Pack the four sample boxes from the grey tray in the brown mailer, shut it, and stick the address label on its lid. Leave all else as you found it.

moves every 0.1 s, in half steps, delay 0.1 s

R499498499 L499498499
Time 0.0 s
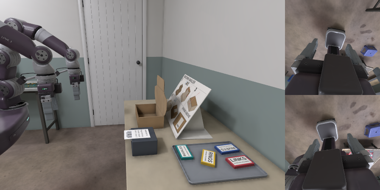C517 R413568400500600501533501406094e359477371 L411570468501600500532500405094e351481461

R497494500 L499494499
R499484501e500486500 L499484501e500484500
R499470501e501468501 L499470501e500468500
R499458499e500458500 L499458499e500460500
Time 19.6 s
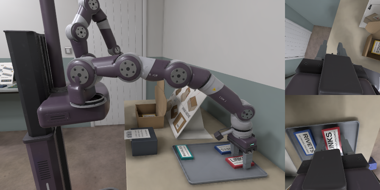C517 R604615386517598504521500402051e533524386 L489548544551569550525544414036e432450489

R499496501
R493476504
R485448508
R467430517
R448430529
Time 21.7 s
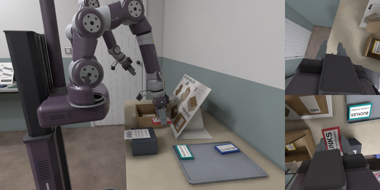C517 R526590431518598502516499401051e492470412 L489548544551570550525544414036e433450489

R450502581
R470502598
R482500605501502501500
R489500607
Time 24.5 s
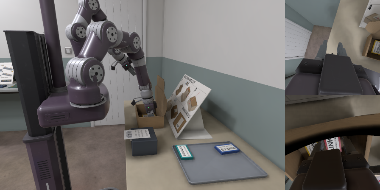C517 R518613475517598502513500401063e488498443 L489548544551570550525544414036e433450489

R495408486
R496418471
R497444446499500501500
R496468422499498501500
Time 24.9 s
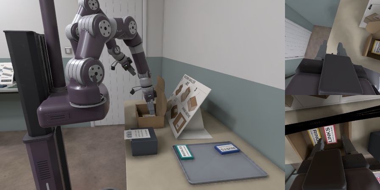C517 R517595471518598503513501401063e485483437 L489548544551569550525544414036e433450489

R499486407
R500494397499498501500
R508496396
R517496397497498500500
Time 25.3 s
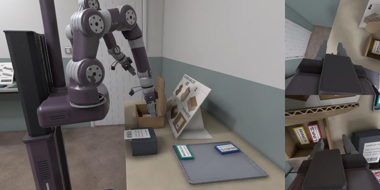C517 R517592450517598503515501401063e484475425 L489548544551569550525544414036e433450489

R533494402497498500500e532482455 Le499500499
R547492406
R554494408497498500500
R556494413
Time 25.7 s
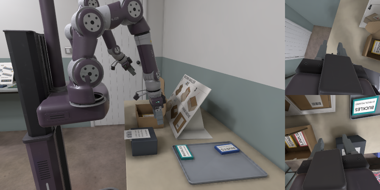C517 R526591429517599503516501401063e491470414 L489548544552569550525544414036e433450489

R564494422
R574496435500498500500
R583504454
R596512469499498499500
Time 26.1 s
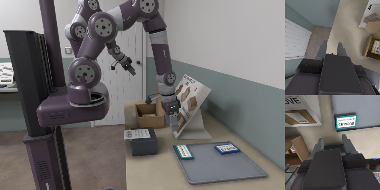C517 R540591414516599504518501402063e505469406 L489548544552569550525544414036e432450489

R602514478499498499500
R601516483499498499500
R603516485499498499500
R604518486
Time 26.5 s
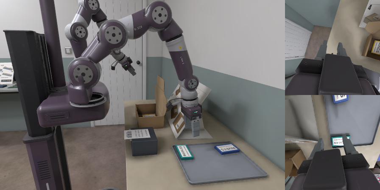C517 R563595410516599503519500402063e516477402 L489548544551569550525544414036e432450489

R602518488500498497500
R602518488
R600518488500498497500
R594522487
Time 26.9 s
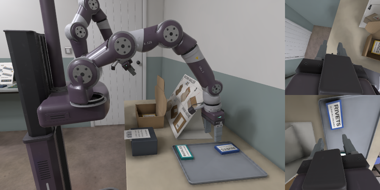C517 R586600408515599504521501402063e526491399 L489548544551569550525544414036e432450489

R577536489500498497500
R556544493
R530528497
R510508499
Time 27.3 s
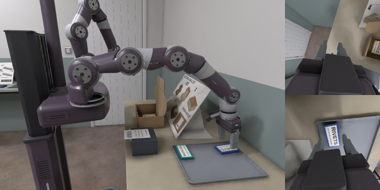C517 R600608406515599504522501402063e532512398 L489548544551569550525544414036e432450489

hold
R497498500499500499500
hold
hold
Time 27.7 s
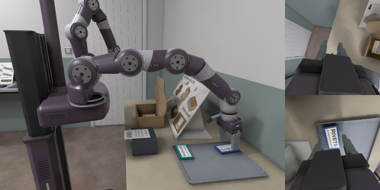C517 R601608406516599504522500402063e533514398 L489548544551569550525544414036e432450489

R499526501
R499546501500500497500
R497534500
R497512500
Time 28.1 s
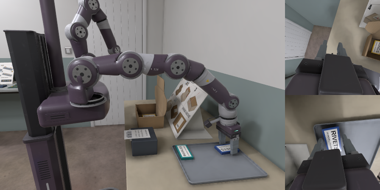C517 R601614407517598504522500402063e533519398 L489548544551569550525544414036e432450489

hold
hold
R497500500500500500479
hold
